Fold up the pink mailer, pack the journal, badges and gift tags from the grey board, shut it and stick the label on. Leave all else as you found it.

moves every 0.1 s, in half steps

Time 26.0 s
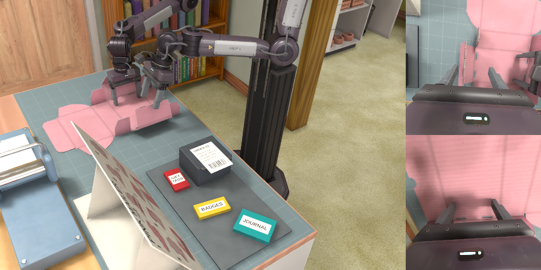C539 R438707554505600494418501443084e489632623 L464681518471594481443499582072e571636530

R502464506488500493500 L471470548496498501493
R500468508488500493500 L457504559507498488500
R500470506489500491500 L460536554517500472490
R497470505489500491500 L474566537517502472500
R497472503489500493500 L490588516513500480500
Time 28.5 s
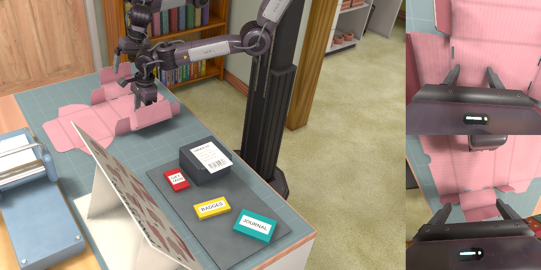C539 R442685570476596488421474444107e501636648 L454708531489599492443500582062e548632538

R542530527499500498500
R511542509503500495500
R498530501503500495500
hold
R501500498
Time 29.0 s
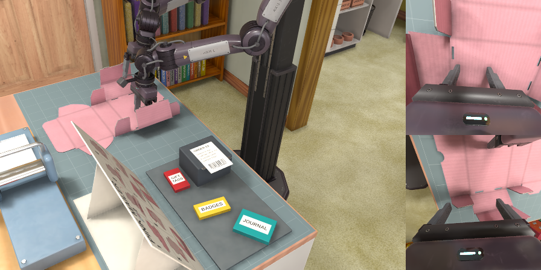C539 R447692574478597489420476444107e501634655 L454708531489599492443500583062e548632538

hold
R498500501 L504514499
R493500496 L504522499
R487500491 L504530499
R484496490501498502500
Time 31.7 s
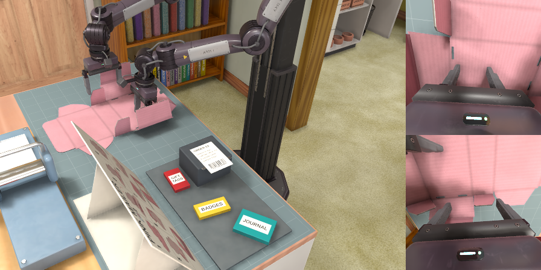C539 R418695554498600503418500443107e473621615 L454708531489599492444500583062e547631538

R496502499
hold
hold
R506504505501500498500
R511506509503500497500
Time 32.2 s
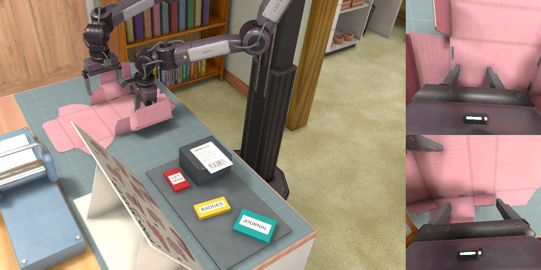C539 R419696554499600503418501443107e473621615 L454708531489599492444500583062e547631538

R517498514503500495500
R524488518505500494500
R530486522505500494500
R535488525504500493500
R540494528508500491500
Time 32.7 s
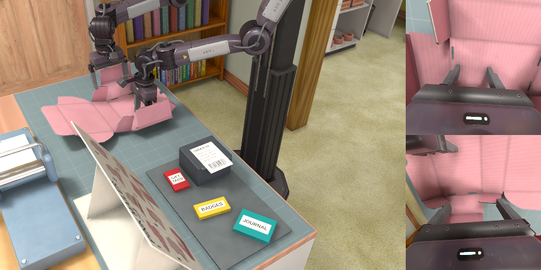C539 R424690558501600504418503443108e480625616 L454708531489599492444500583062e547631538

R543500531509500489500
R541508532509500487500
R538516530509500489500
R535522527
R528524523504500493500
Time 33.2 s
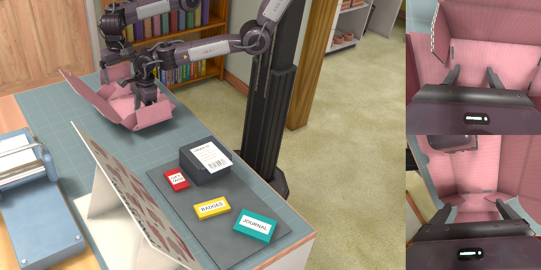C539 R434689565505600508418508443107e490630616 L454708531489599492444500583062e547631538

R518528518501500498500
R509528510498500501494
R498530499498500501500
R487530491502500499473
R485534492501500498500
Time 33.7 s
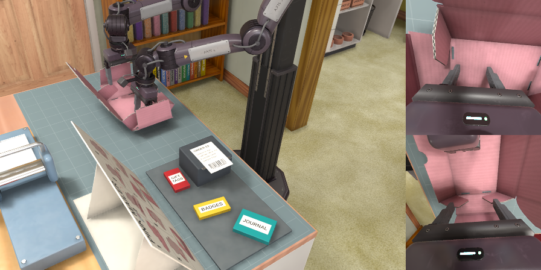C539 R433691564499600504418501443085e490631621 L454708531488599492444500583062e547631538

R490534495499500498467
R495534497
R495534497501500498480
R498536499
R498534501501500496495
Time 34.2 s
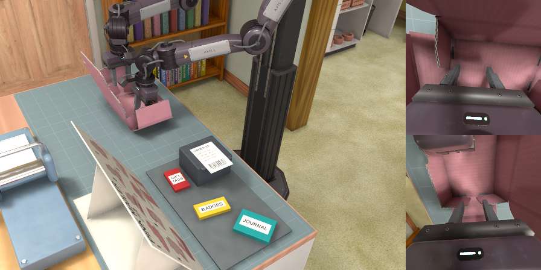C539 R432693563497600502418499443038e487631624 L454708531488599491444500583062e547631538

R498538501
R496538501
hold
L504532499
hold
hold
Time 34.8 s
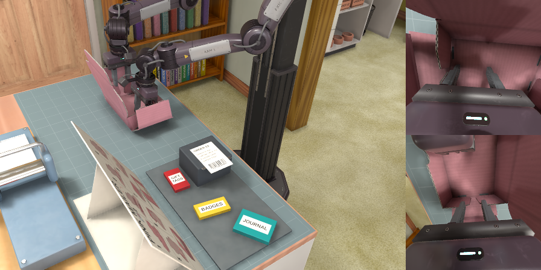C539 R433694563497600502418498443037e487631624 L454708531487599491444500583062e547631538

R496542501 L504486499496498501494
R496546501501500498494 L504442499493498506500
R496546501501502498494 L495406497493498512500
R497546503503502495500 L496400495490500516500
L498402486482500524494
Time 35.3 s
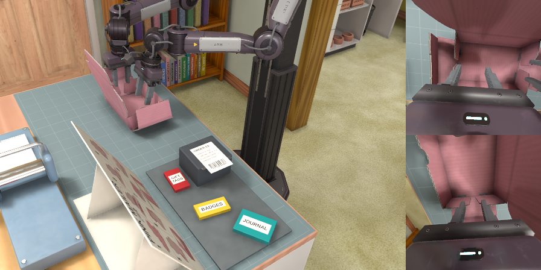C539 R433694562496600502418498443028e487631625 L456687531476596483443500582052e556634535

L503412476479498533500
R496540501501500496494 L520446456492498536500
L534484433508498535500
R496532501 L542500418513496536500e614512547
L543506414513494536500e597504561
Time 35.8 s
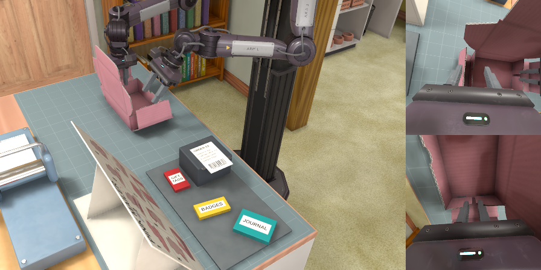C539 R433695563497600502418499442020e486631624 L465677515445582482443480580052e581636531

L541510415515496535500e573498562
L536518425517496537500e552496547
L518548455528494540500
L497574490539496539500
L482562518528498523494
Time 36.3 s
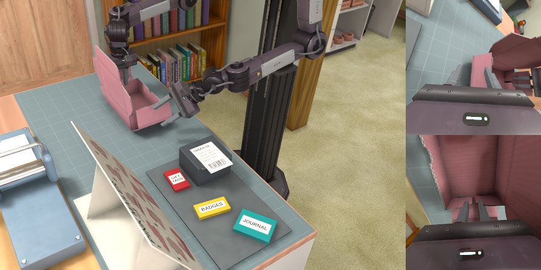C539 R433695562497600503418499442020e486631624 L472688503421561497453442567052e592636543

L473540529
L470534532500500500500
L473534527500500500497
L473516527499500498500
L473492529
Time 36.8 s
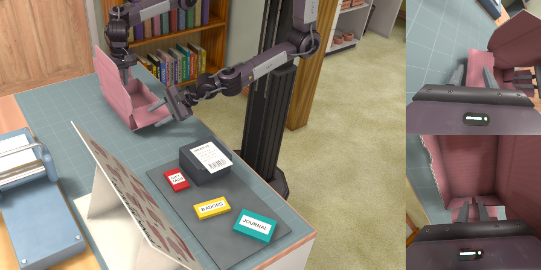C539 R433695562497600503418499442020e486631624 L466694512420560498454440566045e588637546

L472480531
L472480531499500498500
L470486532
L470494532497500497500
L475504520481500487500
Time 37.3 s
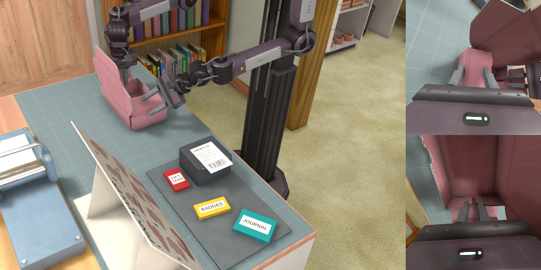C539 R433695562497600502418499442020e486631624 L460689520421561497453442567045e585637551

L479514508467502474500
L484520503464502469500
L485524500464500469497
L486528496464500471500
L488532493469500474494
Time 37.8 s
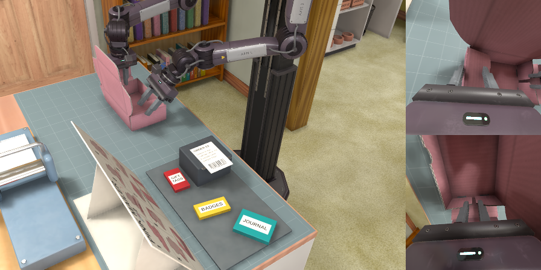C539 R433695562497600502418499442021e486631624 L457693521438574475444480580043e578638546

L489536491475500478500
L488536489480500483494
L491534484488500489500
L495532483496500495494
L498526478498500499500
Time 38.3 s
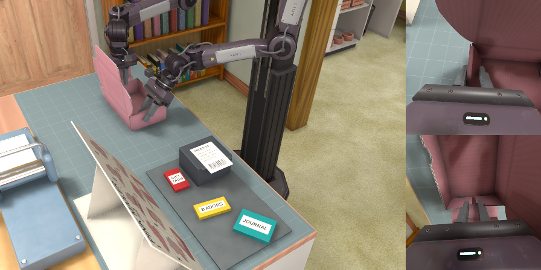C539 R433695562497600503418499442020e486631624 L456701519447576463443500582028e570637542

L499518477498500499494
L501522483
L503534480499498496494
L503540480
L504548480498496494494
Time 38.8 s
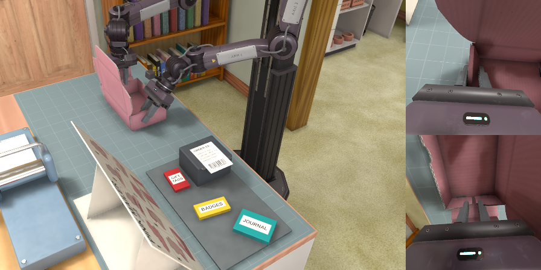C539 R432695563496600502418498443020e486630624 L456702518445575464444498583023e570637542

L504552480
L504554480
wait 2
L507550481
hold
L507546481
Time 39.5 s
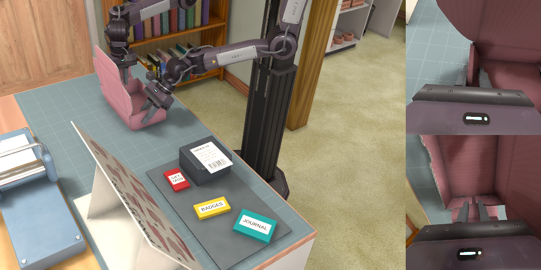C539 R432695563496600502418498442020e485630624 L455703518444574463443498582023e569637542

L507536481
L507524481
L507510481497498489500
L507500481
L507498483
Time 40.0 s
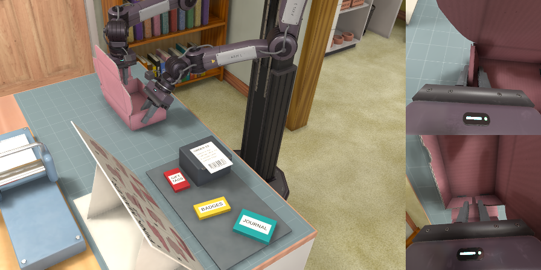C539 R432695563497600503418499442020e486631624 L456702518445576464444498583021e570638542

L506502486496498493494
hold
L506506486496498495494
hold
L504508486496498495494
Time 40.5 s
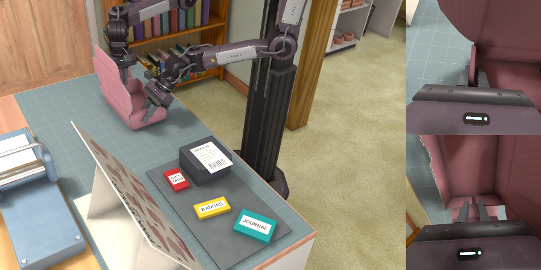C539 R432695563497600503418499442020e486631624 L456701517446576464444500583016e570637542

hold
hold
hold
L501502489497498497495
L501500489
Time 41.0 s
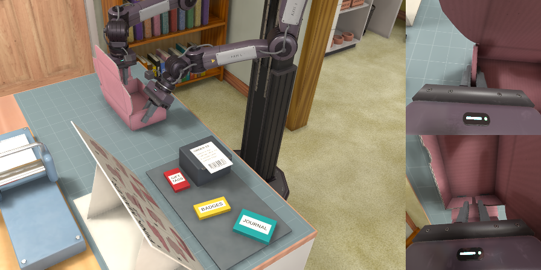C539 R432695563497600503418499442020e486631624 L457702517447576463443501582009e570637542

R498532499 L500500494498498499497
hold
hold
L498500494
L497500497500498500505
L497504497
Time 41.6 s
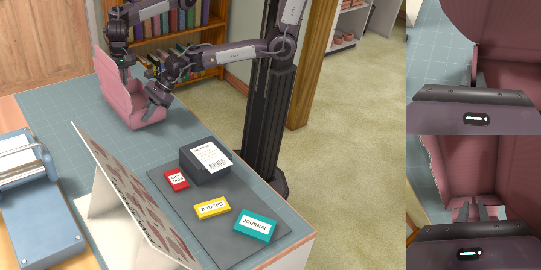C539 R432695563497600503418499442020e486631624 L457701517448576462443502582008e570637542

L497510497
L497520497
L497530497499500498505
L495530497499500498497
L495526497
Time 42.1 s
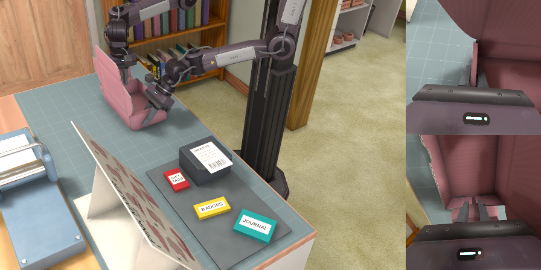C539 R432695563497600502418499442020e486631624 L457705517448577463443501582014e569637542

L496530495
L496530495
L496530495
hold
hold
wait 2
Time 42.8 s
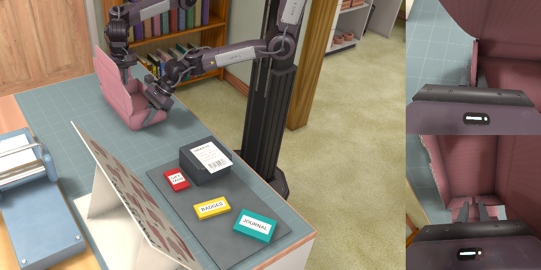C539 R432695563496600502418498442020e486631624 L457705517448578464443500582011e568637542

L496528493494498502496
L496530493
L496532493
L496534493
hold
L496536493494500500504
hold
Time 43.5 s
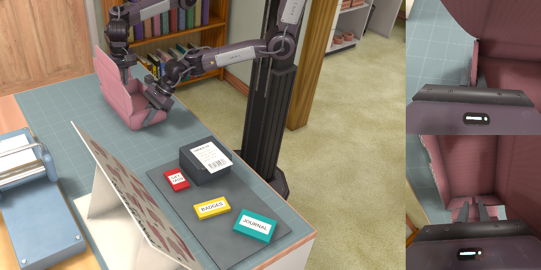C539 R432695563496600502418498442020e486630624 L457705517449578464442500582010e568637543

hold
hold
hold
L494538493
L494540493
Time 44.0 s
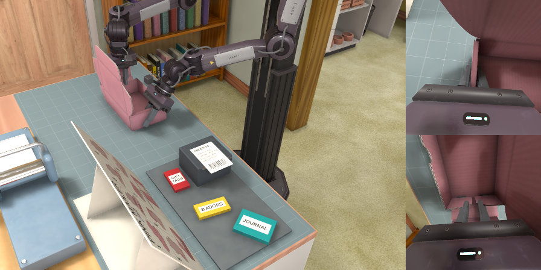C539 R432695563496600502418498442020e486630624 L457706517450578464442501582014e567637542

L494540493
L494538493
L492520494
L492502494
L493500496493500506500
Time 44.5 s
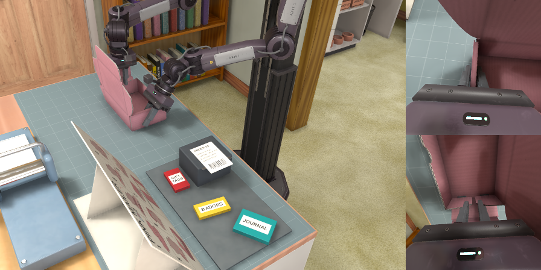C539 R432695563497600503418499442020e486631624 L457705517450579464443501582014e568637543

L493502496
hold
L493506498
L493510498
L495516497
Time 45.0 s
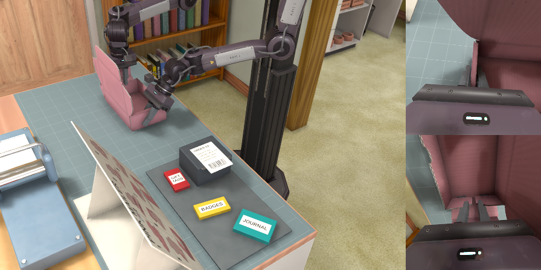C539 R432695563497600502418499442020e486631624 L457705517448577462443501582014e569637542

L495524497498500501495
L494530495
L494532495
L494532495
L496534495496500501497
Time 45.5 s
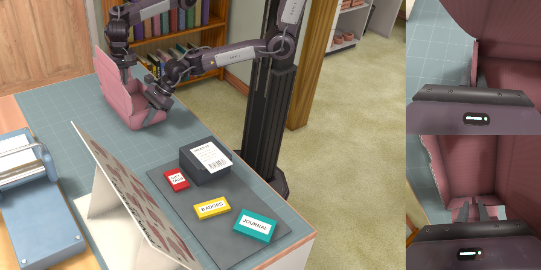C539 R432695562496600502418498442020e486631625 L457705517448578463442500582010e568637543

L496536495
L496536495494500502504
hold
hold
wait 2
L494534495494500502500
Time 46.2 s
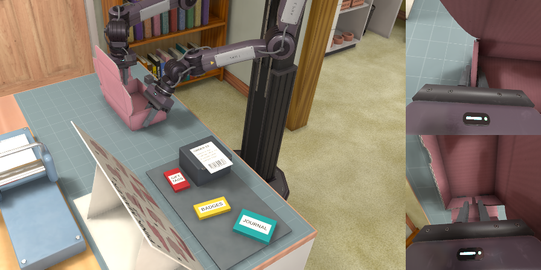C539 R432695562496600502418498442020e486631624 L457706517449578464442500582014e568637543

hold
L494538493
L494540493
L494542493
L494538493
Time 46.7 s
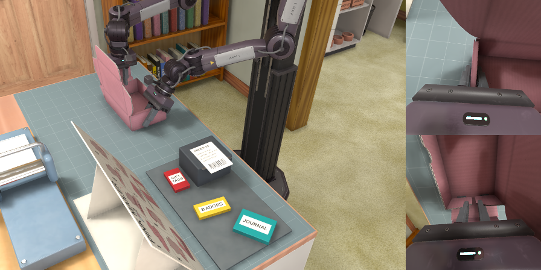C539 R432695562496600502418498442020e485630624 L457706517449579464443500582014e567637543

L494520493
L494502495
L493500496
hold
hold
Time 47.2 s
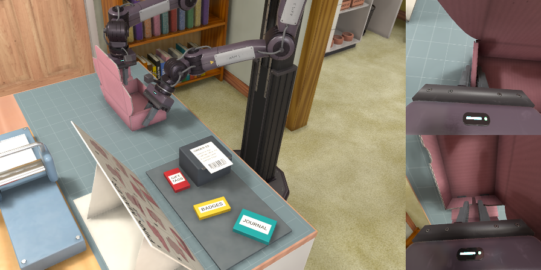C539 R432695562497600503418499442020e486631624 L457705517449578463443501582014e568637543

hold
L493502498498500501497
L495498497
L495498497
L494502500
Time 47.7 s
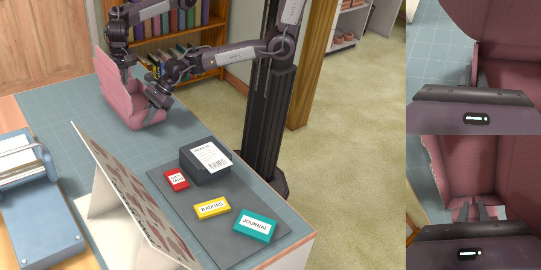C539 R432695562497600503418499442020e486631624 L457704516448577462442502582014e569637543

L494510500
L495518497500500500497
L497524497
L497530497
L497536497
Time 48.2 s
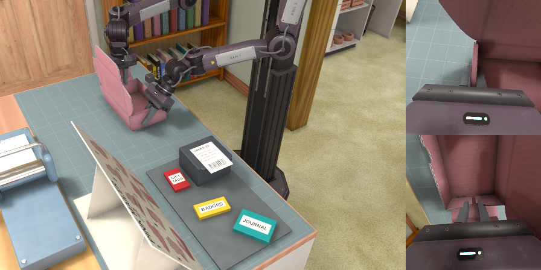C539 R432695562497600502418498442020e486631625 L456704516447576463443500582009e569637543

L497538497
L497538497
hold
hold
L497542497497500497496
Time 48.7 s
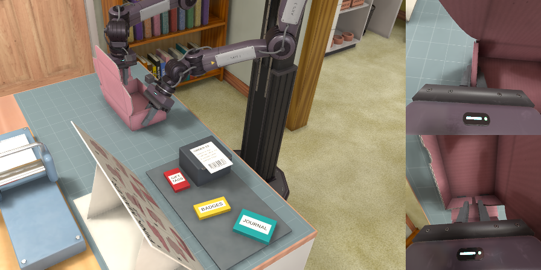C539 R432695562496600502418498442020e486630625 L457705516447577463443500582009e568637543

L497546497498500499509
L497550497
L497554497496500499500
L495556497
L494558495
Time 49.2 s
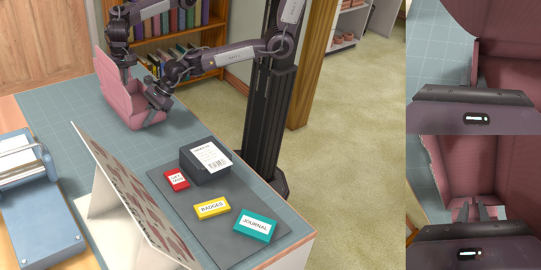C539 R432695562496600502418498442021e485630624 L457706517450579464443501582010e567637543

R491506497499500498500 L491506497499500498500
hold
L488506495497500505500
hold
hold
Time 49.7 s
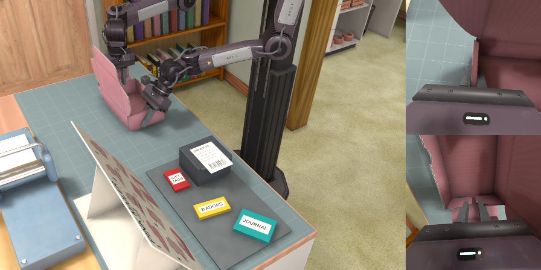C539 R431695562497600501418498442021e486631624 L455706516451580465443501582009e567637543

L497510497493500506510
L496510493490500509505
R501510502502500499500 L496512493492500509500
hold
hold
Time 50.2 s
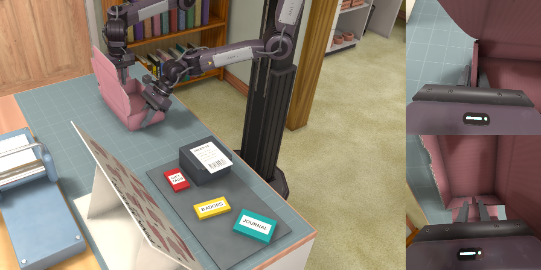C539 R431695562496600502419498442022e486631624 L455705516448577463443501582014e568637543

hold
hold
hold
R502474499481516514500
R502436499460534528500
R501418502455552532500
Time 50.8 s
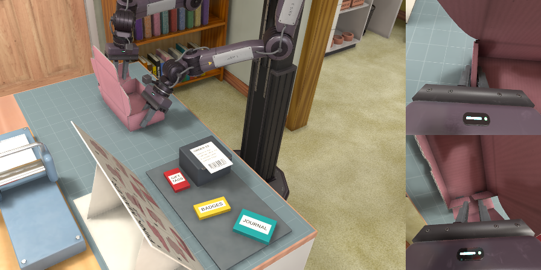C539 R431686562481597486411477460022e492634633 L455705516448577463443501582014e568637543

R497424503454566526505
R489450512452570506500
R478476523449568484511
R468494533448566472500e581514465
R463504538449564467506
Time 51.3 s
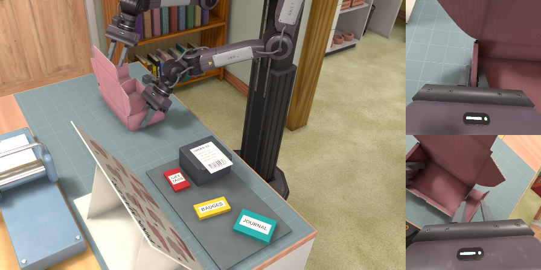C539 R426676568470587460407483534039e508637644 L455705516448577463443501582014e568637543

R462506541448564465500
R463506542448564465506
R464508540448564465500e516494443
R466516533448560465500e498498480
R480544516450540467500e479502506
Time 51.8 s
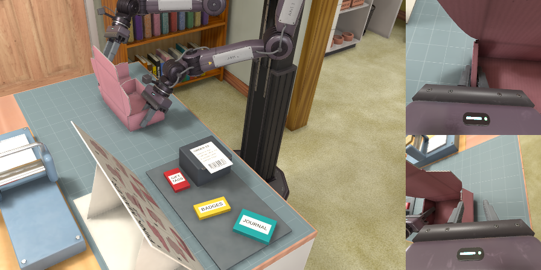C539 R416679578466570437445540574045e517637628 L455705516448577463443501582014e568637543

R499572498452516471500
R513560481468504483500
R521532471
R524520468500500500500
R522520470
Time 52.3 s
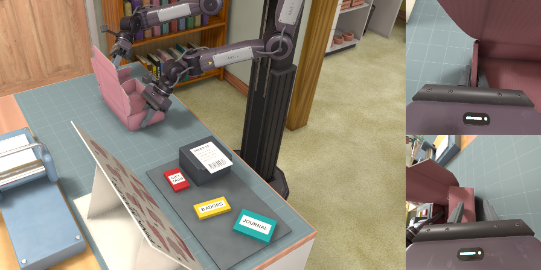C539 R421691572471560425453559566045e514637627 L455705516448577463443501582014e568637543

R519528473500500500500
R514530477
R515512479
R518488476e517500509
R519482471e518502520
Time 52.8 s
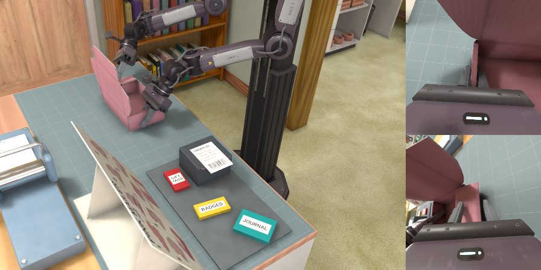C539 R425693566471560425453559566045e518637627 L455705516448577463443501582014e568637543

R519482471e516502518
R520486469e516500518
R520490469502500501500e514500519
R514502477518500511500e521500515
R506512484533498521500
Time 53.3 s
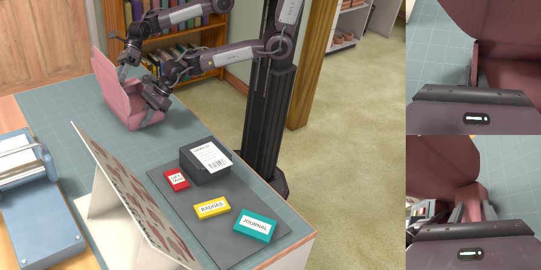C539 R430691559469563429451553569045e524637632 L455705516448577463443501582014e568637543

R500516487539498526500
R497520490541500525497
R496526493538500522500
R494530493535498521500
R490532495529500519500
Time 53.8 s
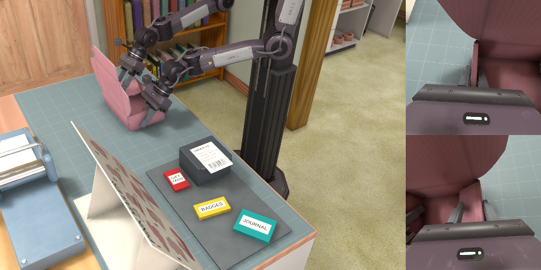C539 R429697557452576457442510581043e523637637 L455705516448577463443501582014e567637543

R487530498521502515500
R485530500512500507496
R483526505505500503500
R484518509502500501496
R484506511502500501500
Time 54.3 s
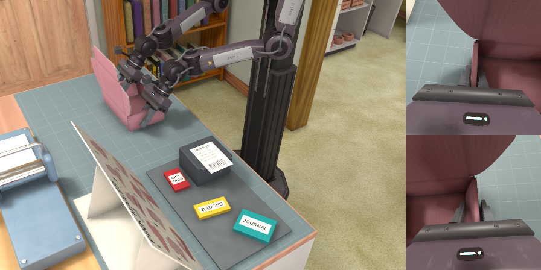C539 R426704557448577463442500582034e518637637 L455705516448577463443501582014e568637543

R487500506502500501496
hold
R492500507501502502496
hold
R492500507500502500496
